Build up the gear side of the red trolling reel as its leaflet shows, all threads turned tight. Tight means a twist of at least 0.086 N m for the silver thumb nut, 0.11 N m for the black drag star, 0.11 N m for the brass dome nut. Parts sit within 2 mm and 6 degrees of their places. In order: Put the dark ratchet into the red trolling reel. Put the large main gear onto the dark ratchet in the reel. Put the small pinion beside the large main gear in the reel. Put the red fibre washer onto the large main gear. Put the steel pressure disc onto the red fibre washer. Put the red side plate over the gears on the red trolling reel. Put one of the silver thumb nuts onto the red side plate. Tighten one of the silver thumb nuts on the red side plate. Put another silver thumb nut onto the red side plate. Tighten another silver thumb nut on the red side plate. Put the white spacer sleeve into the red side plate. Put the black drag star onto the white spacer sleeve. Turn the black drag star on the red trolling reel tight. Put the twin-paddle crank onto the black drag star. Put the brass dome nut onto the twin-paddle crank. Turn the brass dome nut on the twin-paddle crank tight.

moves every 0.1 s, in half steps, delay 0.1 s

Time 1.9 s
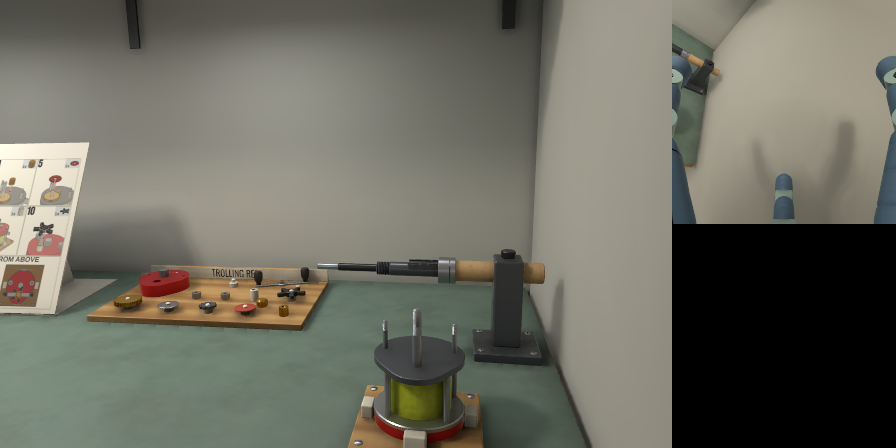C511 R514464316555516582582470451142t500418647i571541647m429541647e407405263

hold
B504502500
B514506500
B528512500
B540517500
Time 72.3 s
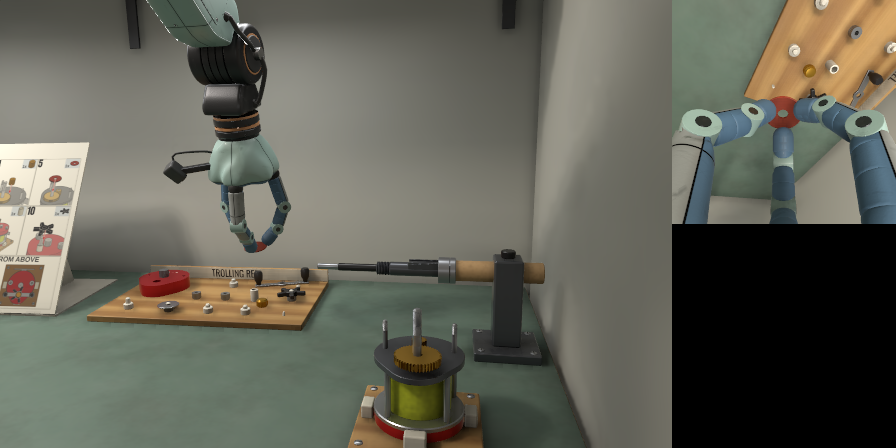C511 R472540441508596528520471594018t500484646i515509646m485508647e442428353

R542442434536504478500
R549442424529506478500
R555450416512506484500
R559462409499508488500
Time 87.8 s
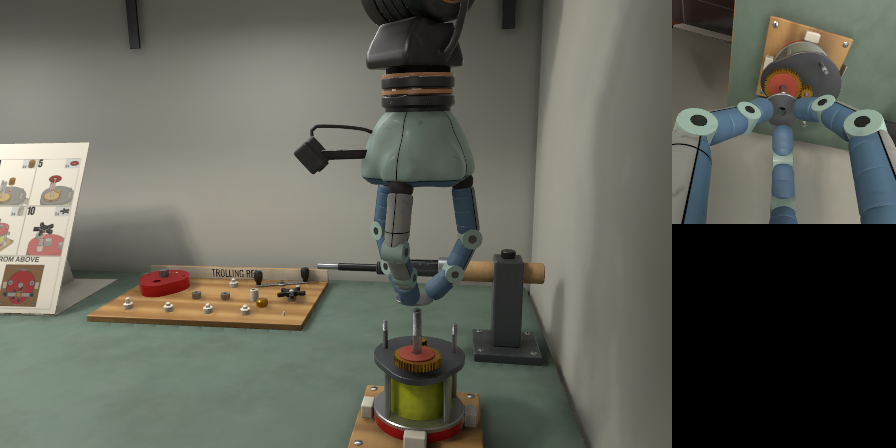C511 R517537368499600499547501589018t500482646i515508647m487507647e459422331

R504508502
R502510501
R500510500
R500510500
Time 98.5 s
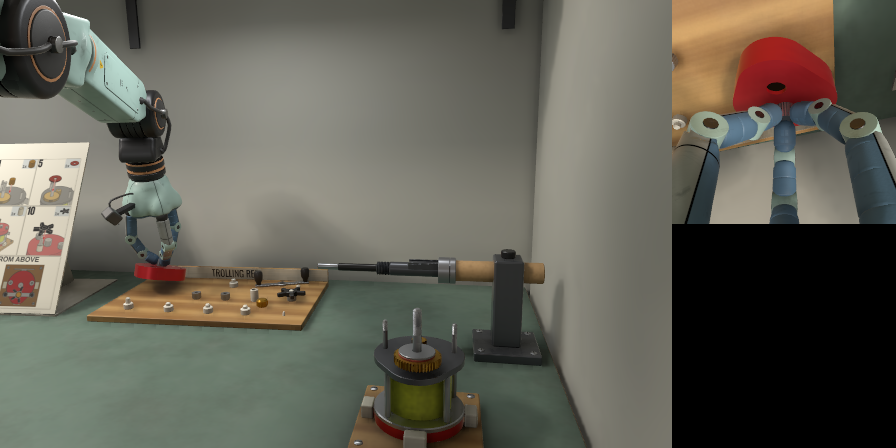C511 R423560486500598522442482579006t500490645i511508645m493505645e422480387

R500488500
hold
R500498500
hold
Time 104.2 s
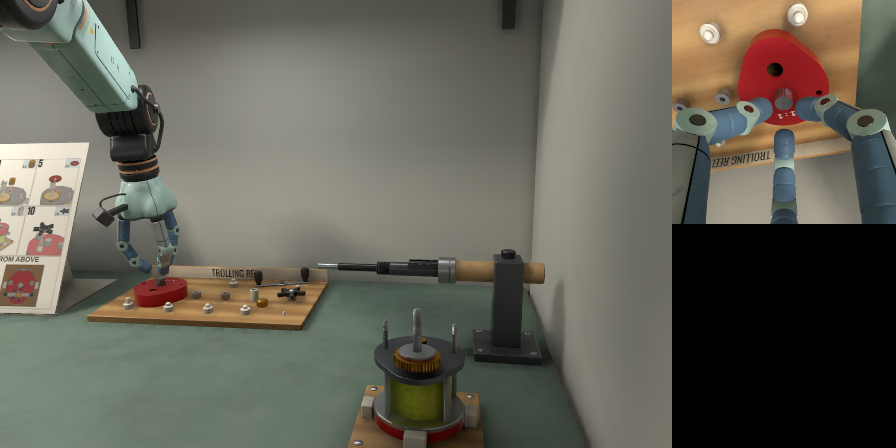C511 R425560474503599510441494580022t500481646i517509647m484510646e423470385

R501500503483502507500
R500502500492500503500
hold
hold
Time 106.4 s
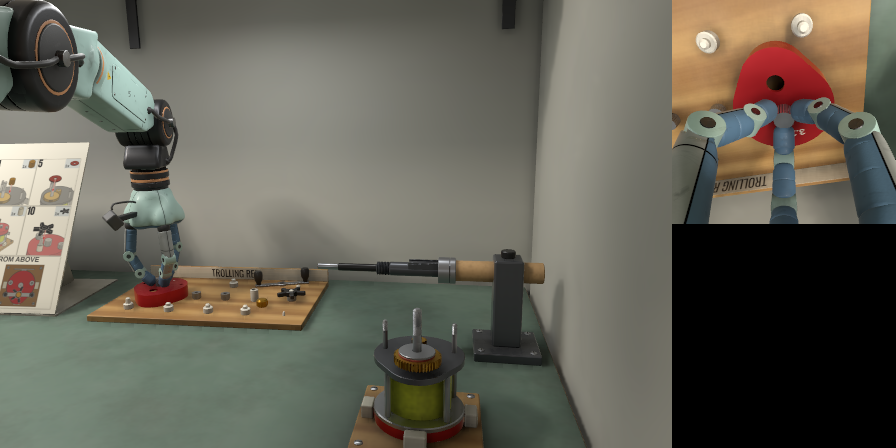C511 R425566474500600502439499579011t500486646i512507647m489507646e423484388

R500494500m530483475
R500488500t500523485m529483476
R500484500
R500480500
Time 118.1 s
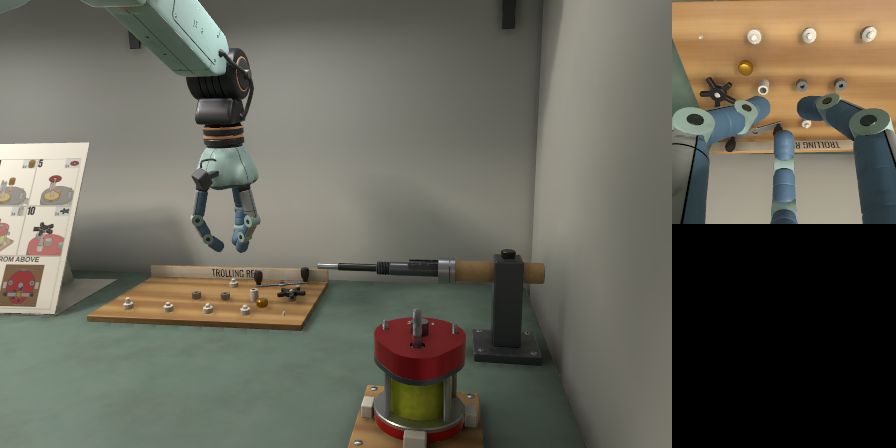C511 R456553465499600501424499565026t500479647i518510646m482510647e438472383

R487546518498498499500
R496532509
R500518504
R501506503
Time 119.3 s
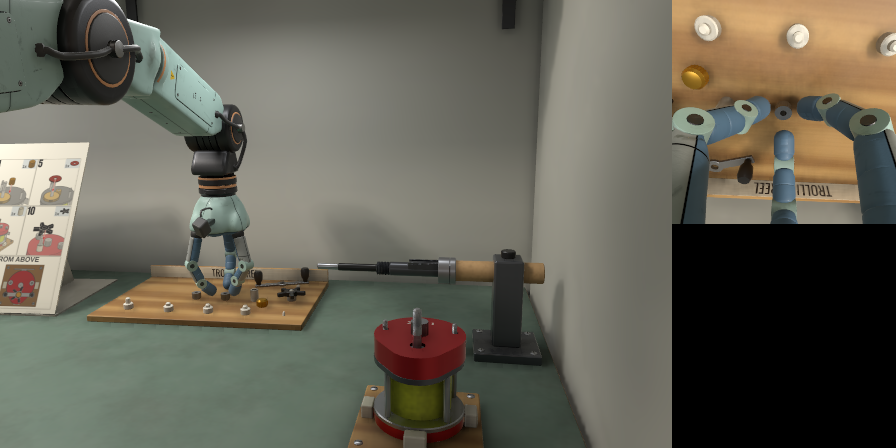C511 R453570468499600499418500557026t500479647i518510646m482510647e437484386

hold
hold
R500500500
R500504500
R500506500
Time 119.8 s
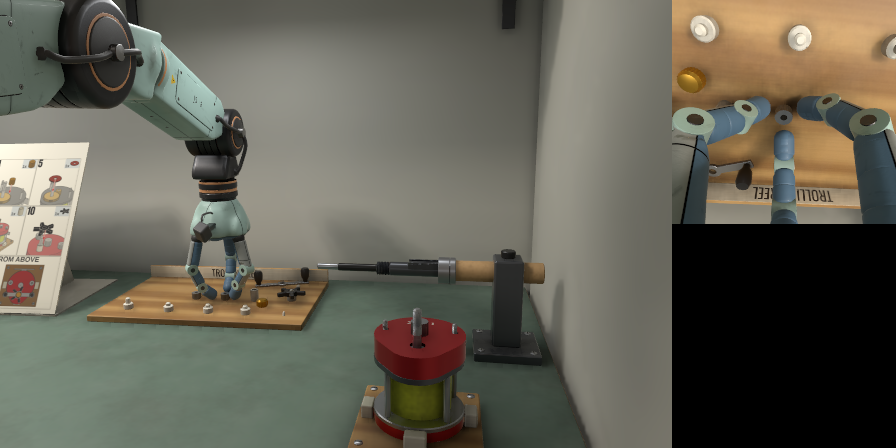C511 R453570468499600500418500557026t500479647i518510646m482510647e437484386

R500506500
R500506500
R500506500
R500500500
hold
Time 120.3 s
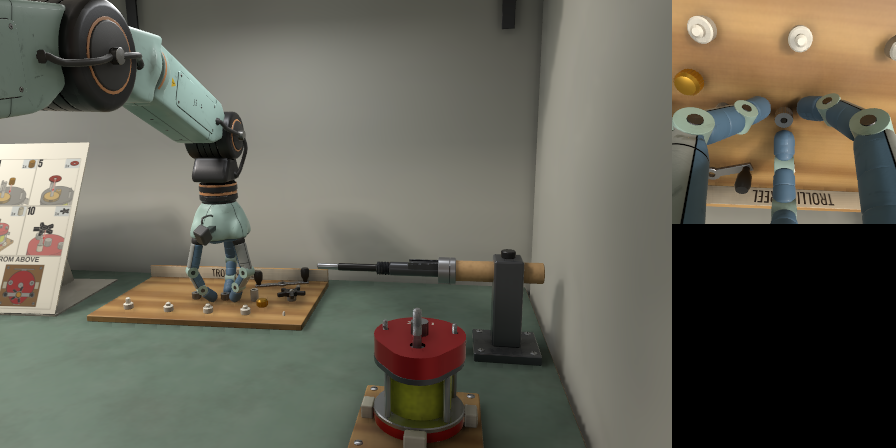C511 R453571468500600500418500557025t500479646i518510646m482511647e437485386

hold
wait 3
Rt500505500i496498500m505497500
hold
Rt500505500i496498500
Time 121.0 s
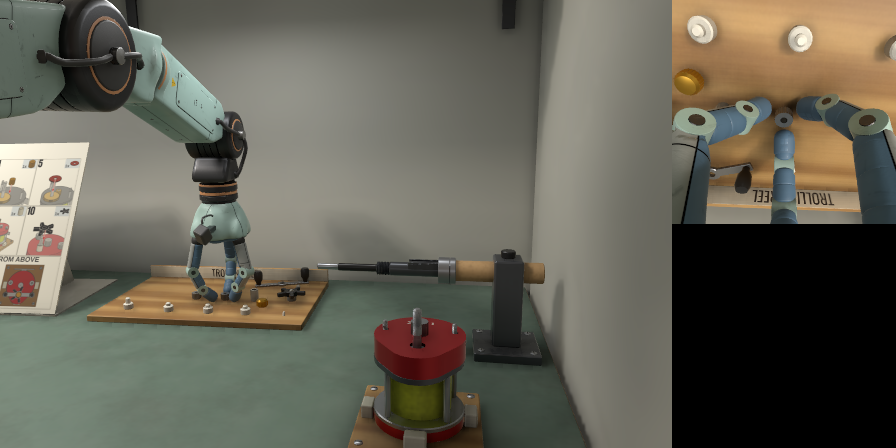C511 R453571468499600500418500557019t500482647i516509647m485509647e437485386

Rt500505500i496498500m505497500
Rt500505500i496498500m505497500
Rt500505500i496498500m505497500
Rt500501499i498499499m503498498
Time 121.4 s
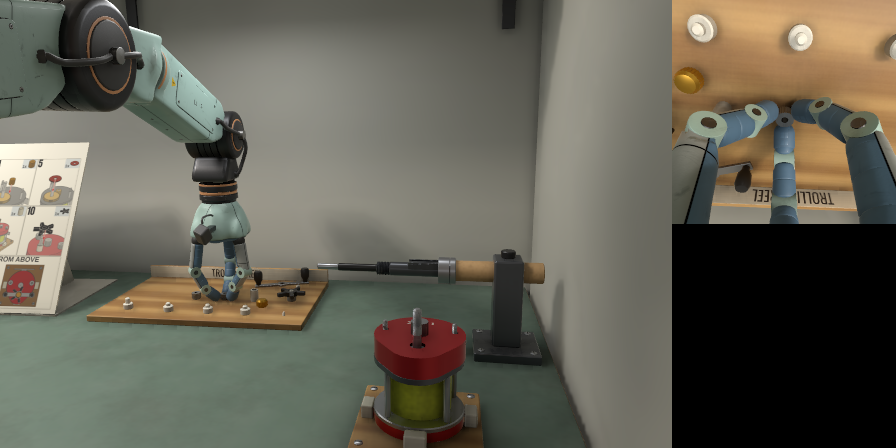C511 R453571468499600500418500557012t500487647i513508647m489507648e437485386

Rt500505497i493495496m507495495
Rt500509494i488493492m512493492
Rt500511494i486492492m514492492
R500498500m513493492
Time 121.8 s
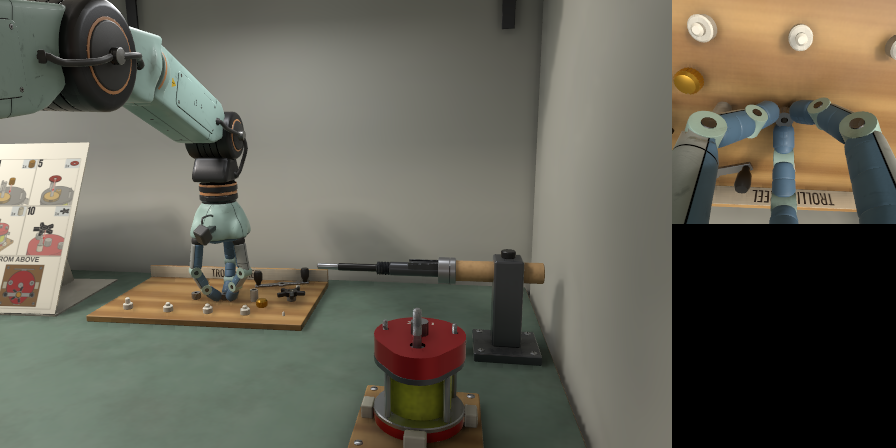C511 R453571468499600500418500557009t500487646i512507646m489506646e437485386

R500494500i488492493
R500488500
R500484500
R500480500
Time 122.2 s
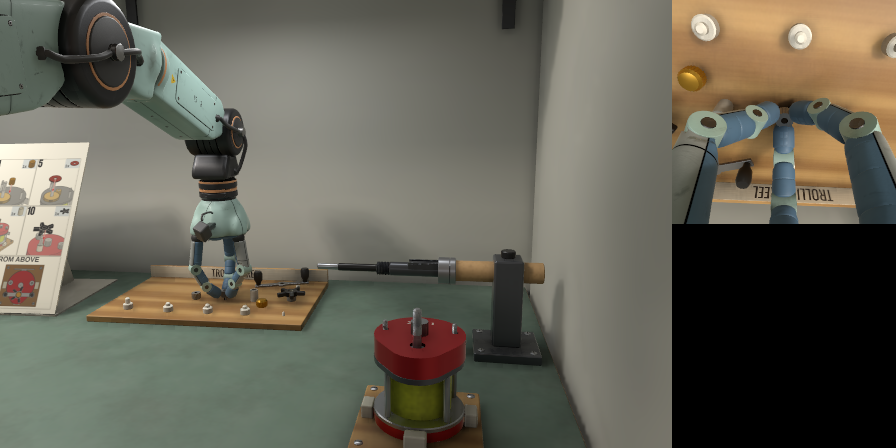C511 R453569468499600500418500557009t500487646i512507646m490506646e437483386

R500476500
R500474500
R500476500
R500482500
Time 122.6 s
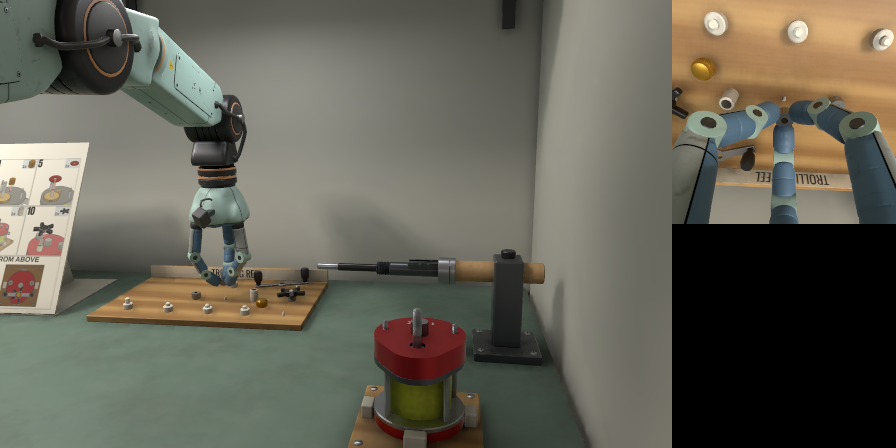C511 R453564468499600500418500557009t500487646i512507646m490506646e437480385

R500490500
hold
hold
R504484496
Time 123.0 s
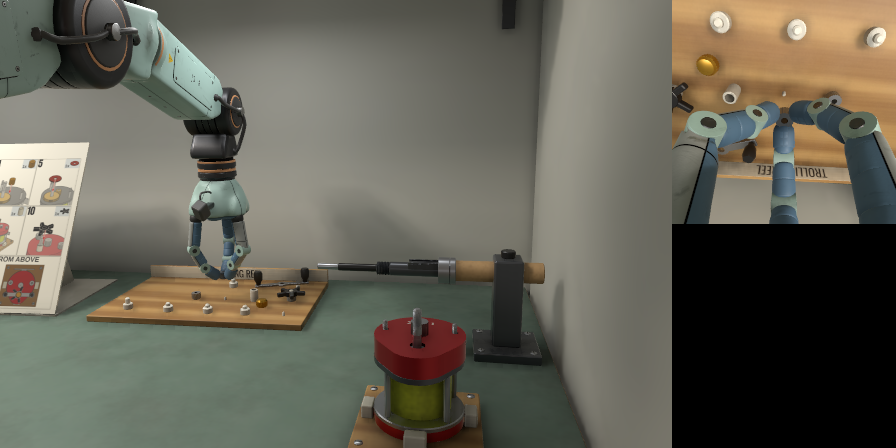C511 R453562468499600500418500557009t500487646i512507646m490506646e437480385

R512464490503500499500
R523446480510500498500
R535436470517500497500
R546434461530496495500
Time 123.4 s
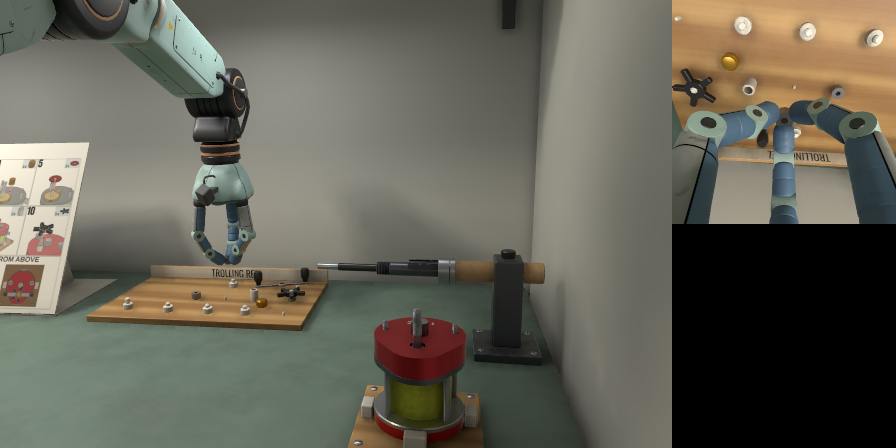C511 R458552464501600507418497557009t500487646i512507646m490506646e439462379

R553438452539492493500
R556440445543490486500
R557450444541486476500
R562454439536482469500
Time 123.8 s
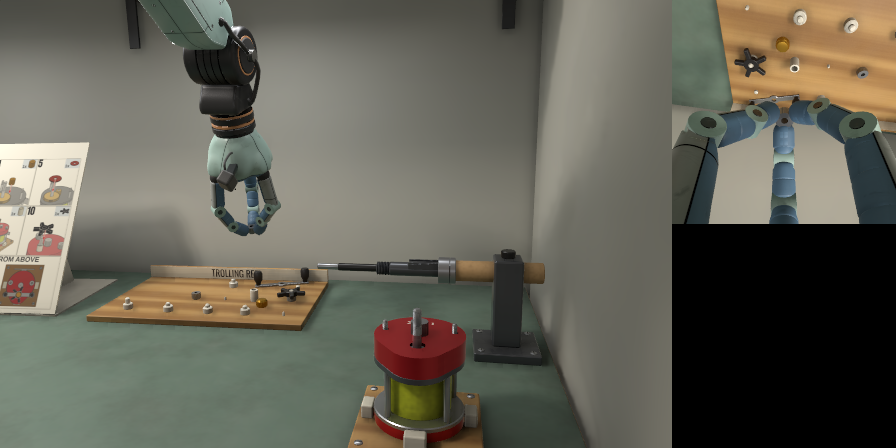C511 R471539454510592538413489548009t500487646i512507646m490506646e442435360

R564458434529480465500
R571460426516476463500
R574464418500474464500
R575472412488472465500
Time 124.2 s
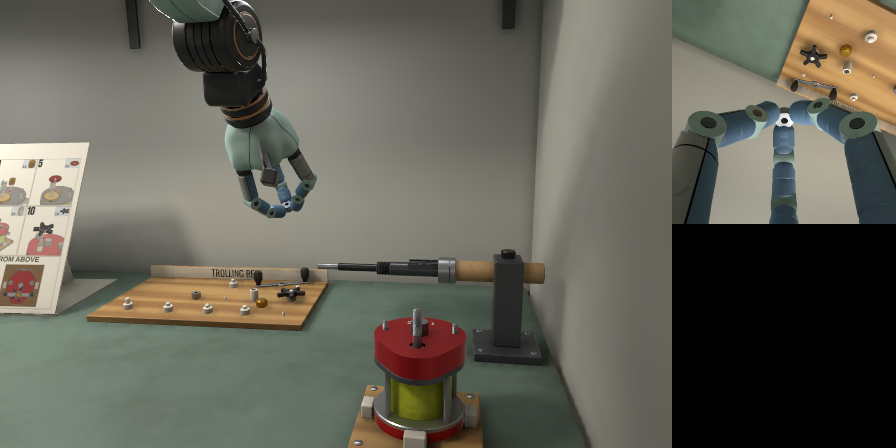C511 R486529439524582553405508530009t500487646i512507646m490506646e442422345

R575480408481470466500
R572490404476472468500
R570496399472472471500
R567500401466474483500
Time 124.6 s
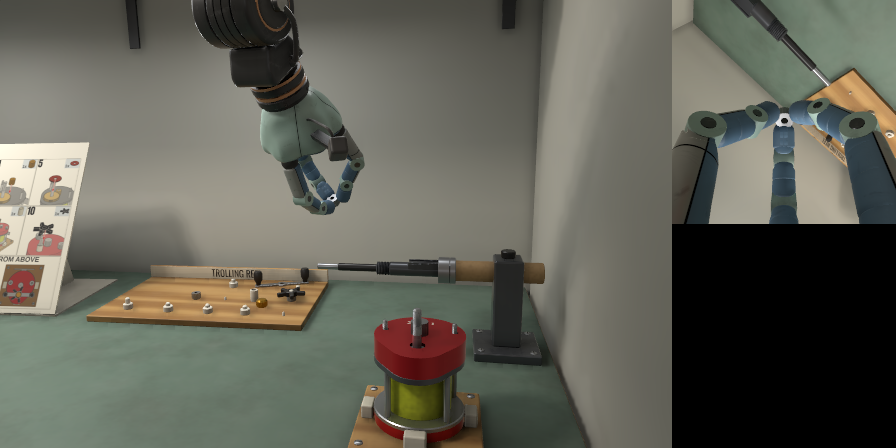C511 R502526418532583546406534506009t500487646i512507646m490506646e443417335

R564504407458478495500
R558506415452482507500
R554510419452486516500
R554518419456490525500
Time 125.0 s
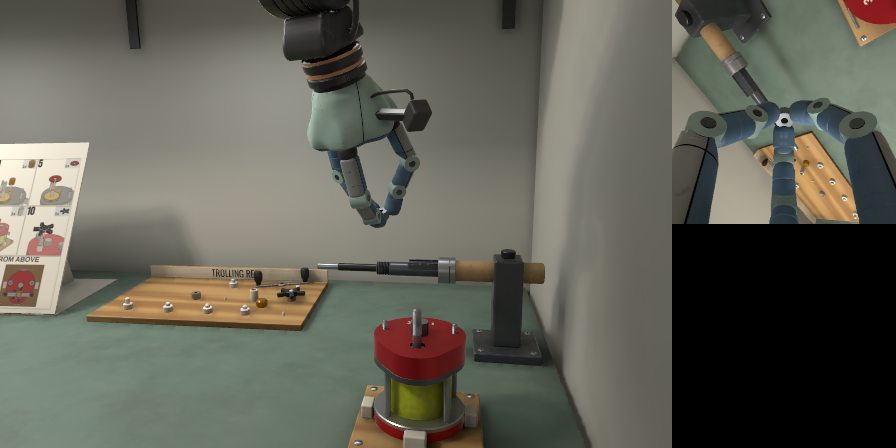C511 R514528398524595522406528481009t500487646i512507646m490506646e449418333

R555524416461492534500
R551534420471498530500
R545544428482504522500
R530548448491504513500
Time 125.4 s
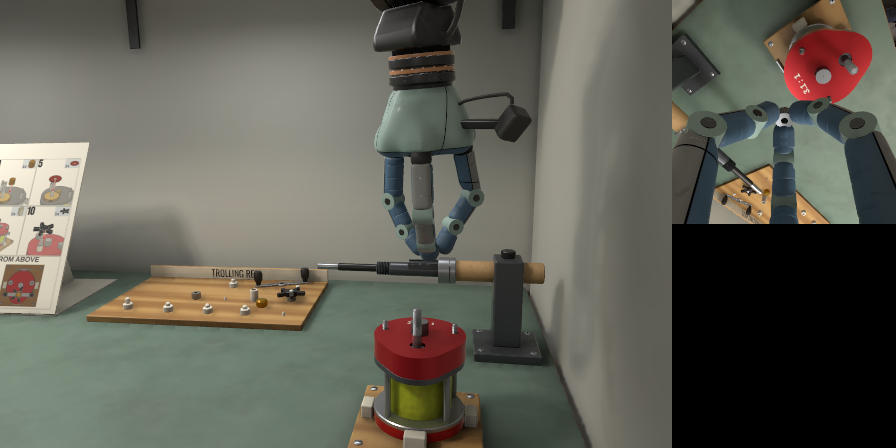C511 R524535380502600501403502476009t500487646i512507646m490506646e462426335

R517550466496504504500
R508542484i488491492m513494493
R503528495
R501514498
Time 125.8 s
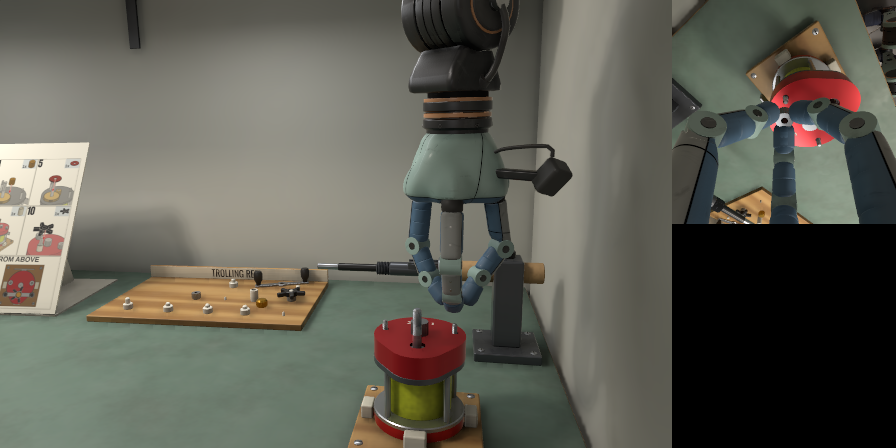C511 R527544375500600500403500477009t500487646i512506646m490506646e467430336

R500504500
hold
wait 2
R498502499
R498506499
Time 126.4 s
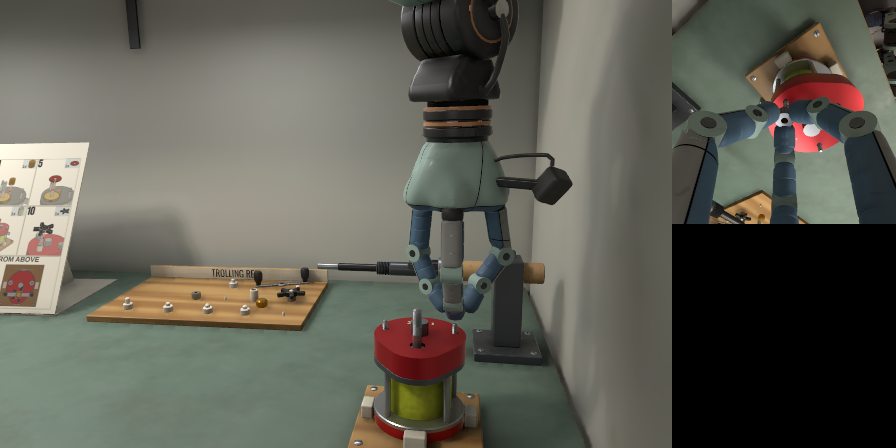C511 R527544375500600499403500477009t500487646i512506646m490506646e467430337

R498508499i487493492m512493493
R500510500
R500510500
R500510500
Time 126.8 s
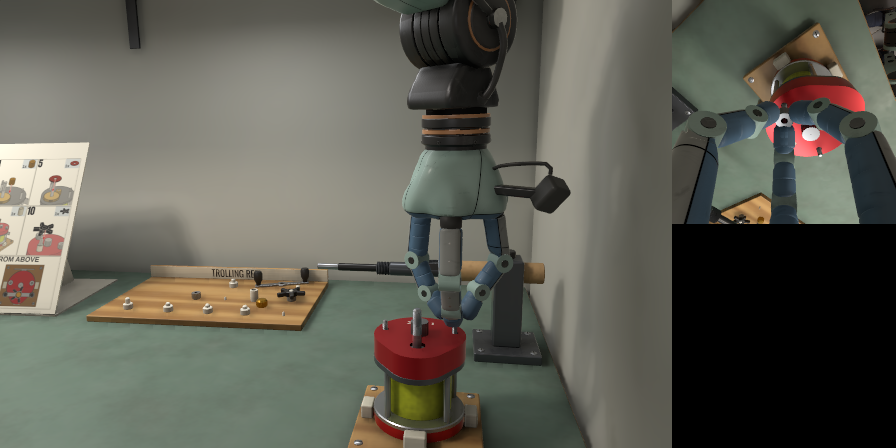C511 R526546375500600499403500477009t500487646i512507646m490506646e468431337

R500510500
R500510500
hold
R500502500
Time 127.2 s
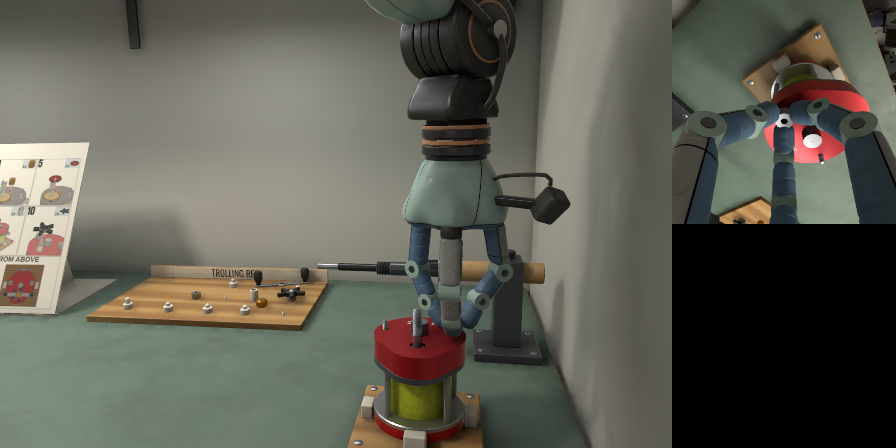C511 R526548375500600499403500477009t500487646i512507646m490506646e468431337

R500500500
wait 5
R500502500502518501500
R500502500502560501500
R500502500500592500500
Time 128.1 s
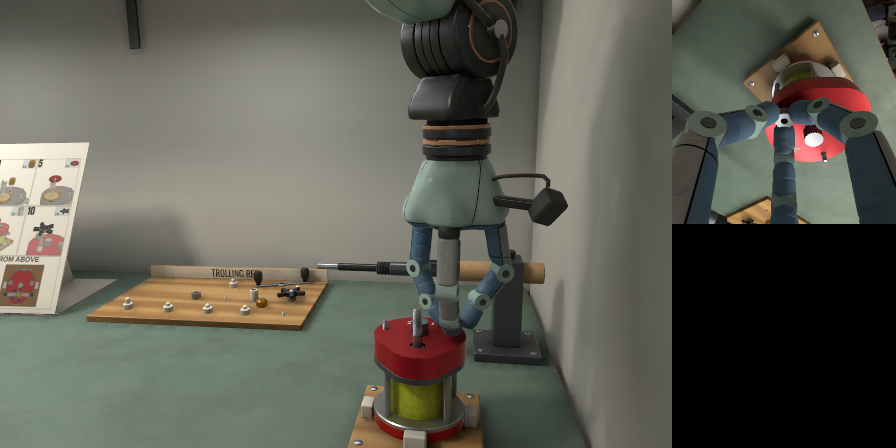C511 R526548375500600500400500497009t500487646i512506645m490506646e468431337

R500502500499606502500
R500504500501606503500
R500504500500606500500
R498502499500608500500i488493493m511492493
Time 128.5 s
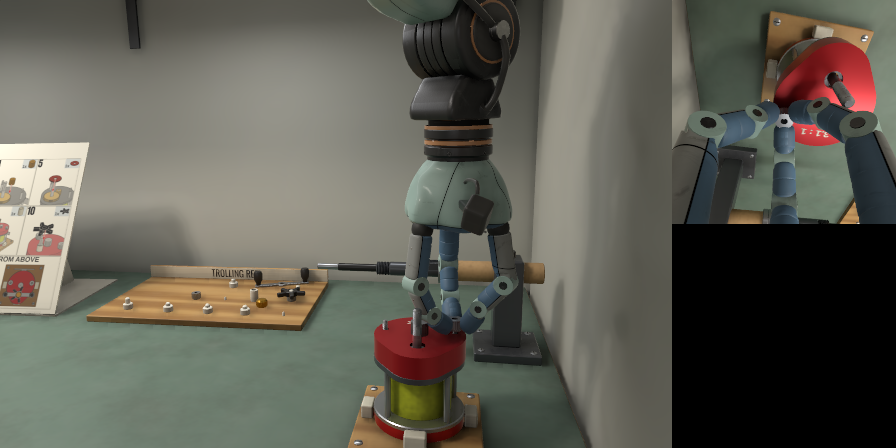C511 R527548375500600500429500570009t500487646i512506645m490506646e469432337

R498502499500606500500
R498504499501606503500
R497502501502606501500
R499502502500608500500
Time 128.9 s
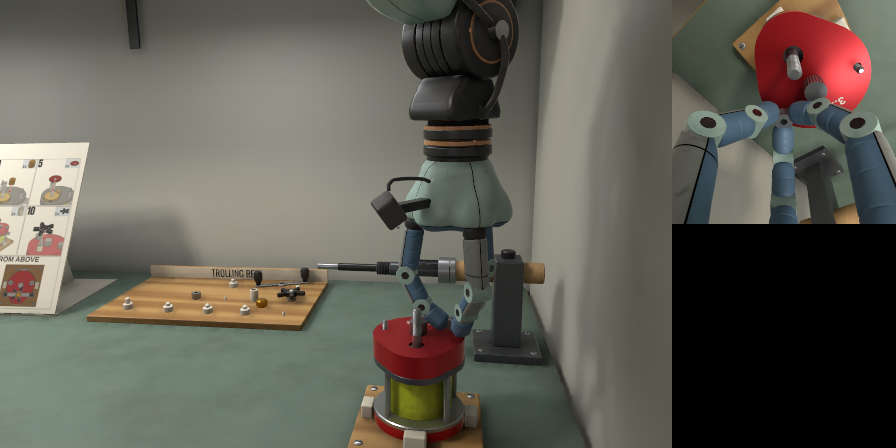C511 R527548375500600500502500600009t500487646i511506645m489505646e468431337

R499502502499606502500
R497502501501608503500
R497504501502608501500
R499504502500606500500
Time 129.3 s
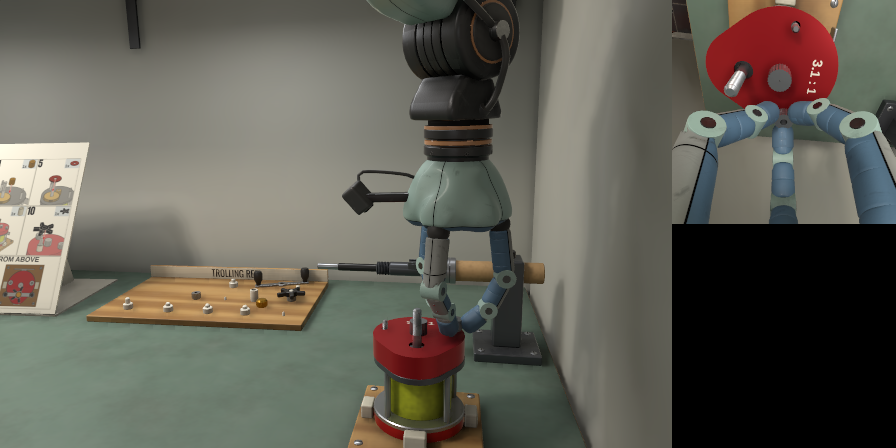C511 R527548375499600500573501568009t500487646i511506645m489505646e469432337

R499502502500606500500i489493494m513493493
R499502502502608501500
R499502502502606501500
R499504502502606501500
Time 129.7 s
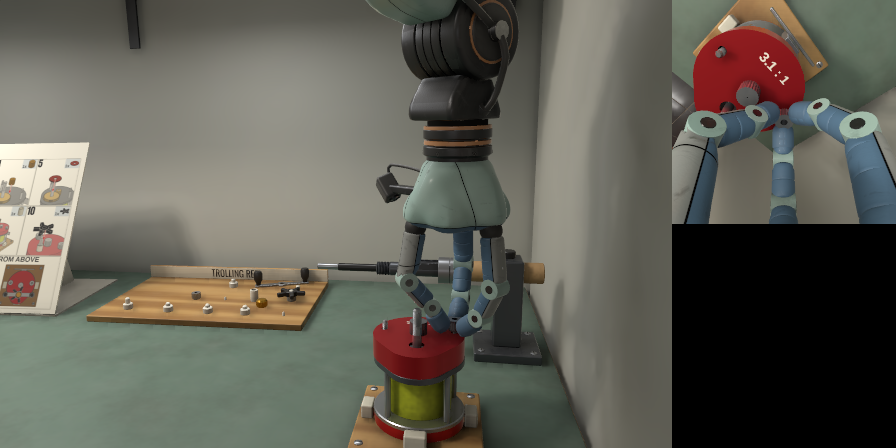C511 R526548374499600500600501495009t500487646i511507645m489506646e469432337

R499504502500608500500
R499502502500606500500
R499502502502608501500
R499504502502606501500
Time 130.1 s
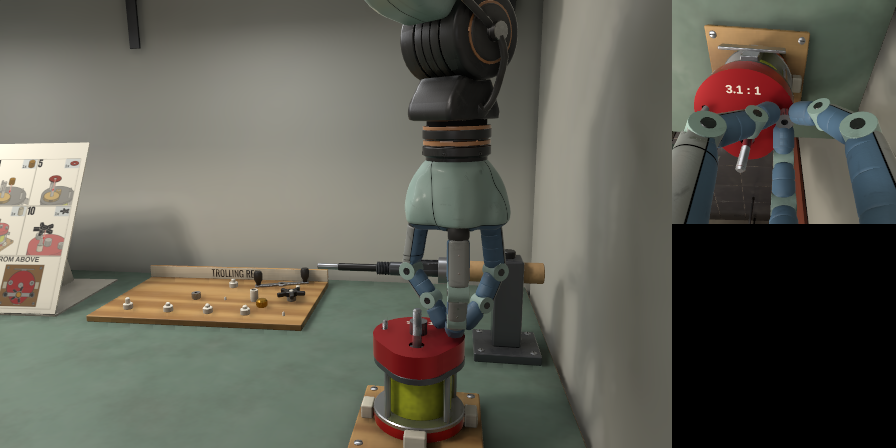C511 R526548374499600500565500424009t500488646i511507646m489506646e469431337

R501504503500608500500
R501504503500608500500
R500504500502608501500
R500504500502606501500
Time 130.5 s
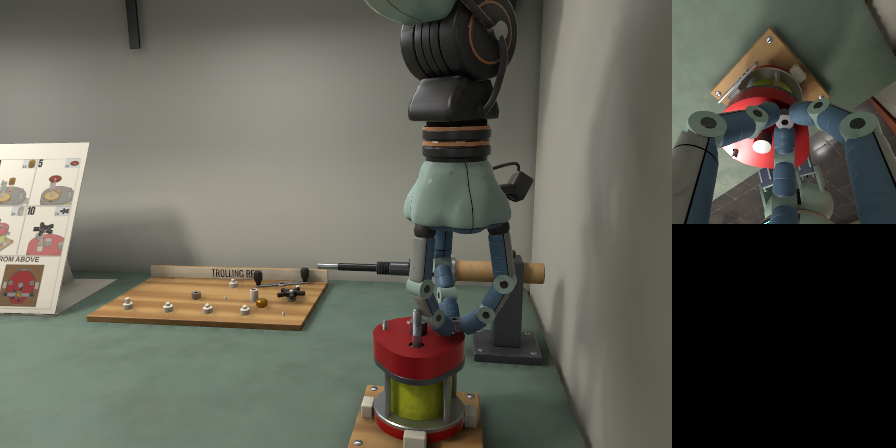C511 R526548375499600500489500401009t500488646i512507646m489506646e469432337

R500504500500606500500
R500504500500588500500
R502506501500550500500
hold
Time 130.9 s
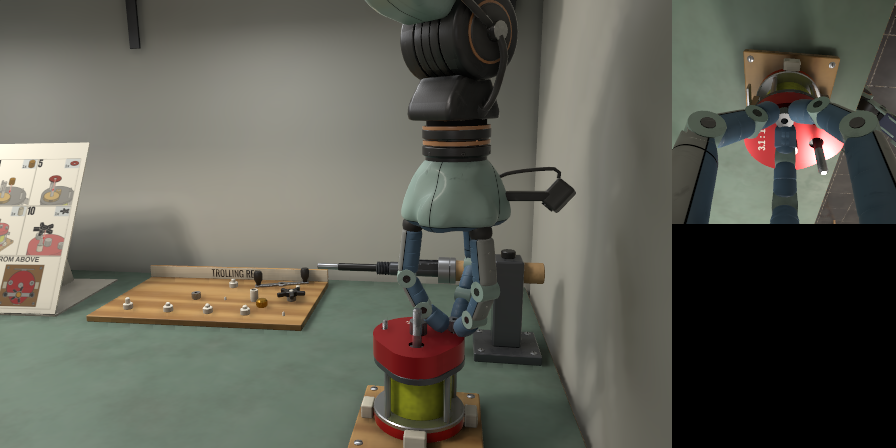C511 R526548375499600500434500425009t500487646i512506646m491507646e469432337

hold
R500490500t500509496i489494494m509493494
R500482500500492500500t500504499i495497498m504497498
R500484500500454500500t500500499i500500499m501500500
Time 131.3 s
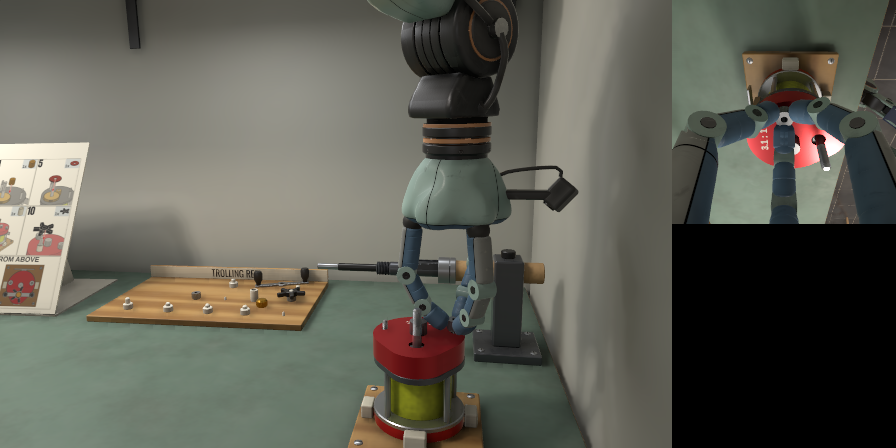C511 R526547375499600500435499424009t500487646i512506646m490506646e468431337

R500490500500414500500i500500499
R502500501498396499500t500498501i502501501m497502501
R502502501498394499500t500498501
R500500500500390500500i501501501m497501500
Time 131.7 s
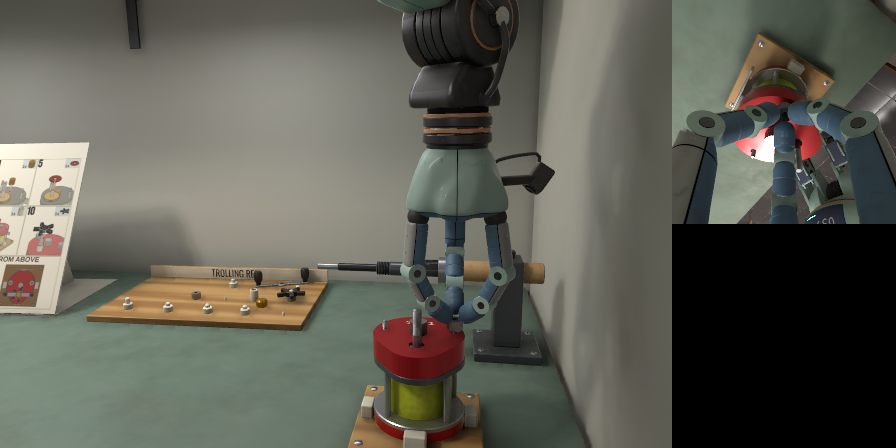C511 R527546375499600499501499400010t500487646i512506646m490506646e468431337

R498500499500392500500t500499501
R500500500500392500500
R500500500500394500500i500501501m499501501
R500500500500394500500
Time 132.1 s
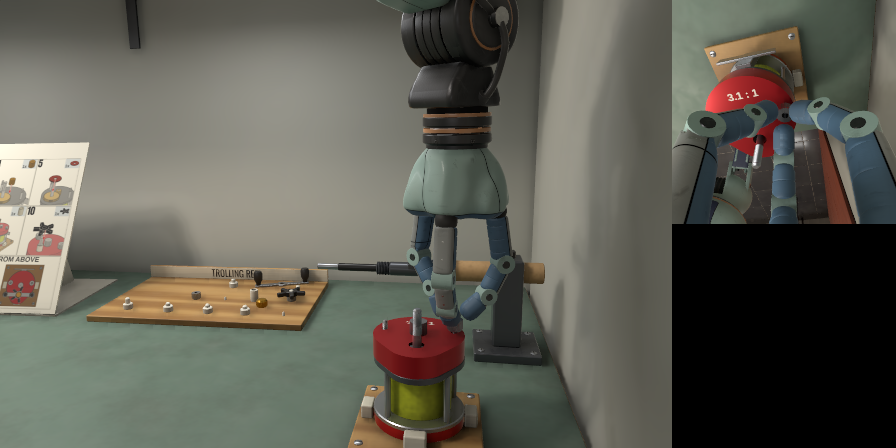C511 R526546375499600499574500433012t500486647i512507646m488507646e468431337

R500500500500394500500
R500500500500394500500
R500500500500394500500
R500500500500392500500
